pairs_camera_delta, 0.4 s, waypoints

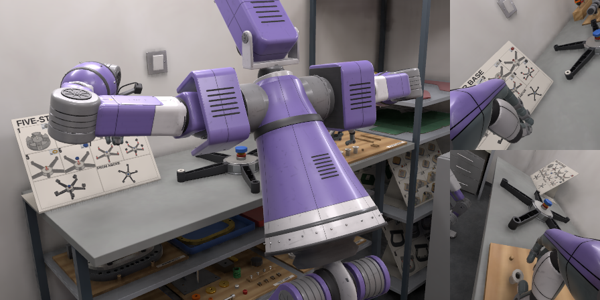R 429 -12 1800, 4 95 30, -99 8 -12, 20, tips 17 22 106, 17 71 107, 6 43 74, -10 40 66. L -302 -28 1376, 4 96 29, 21 27 -94, 0, tips 14 -41 123, 22 -50 125, 4 -50 125, -13 -51 122. Base. Camera 582, -4 -96 -29

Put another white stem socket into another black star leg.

R: position x=+0 y=+7 z=+2 rotation rx=+0.2 ry=+9.8 rz=+3.4 grip=+1 thumb thumb_x=+0 thumb_y=+0 thumb_z=-1 index index_x=+0 index_y=+0 index_z=+0 middle middle_x=+0 middle_y=+0 middle_z=+0 ring ring_x=+0 ring_y=+0 ring_z=+0 | L: position x=+0 y=+0 z=+0 thumb thumb_x=+1 thumb_y=-2 thumb_z=-1 index index_x=+0 index_y=+3 index_z=-1 middle middle_x=+0 middle_y=+1 middle_z=-1 ring ring_x=+0 ring_y=+0 ring_z=+0 | base forward=+0 left=+0 turn_left=+0.0
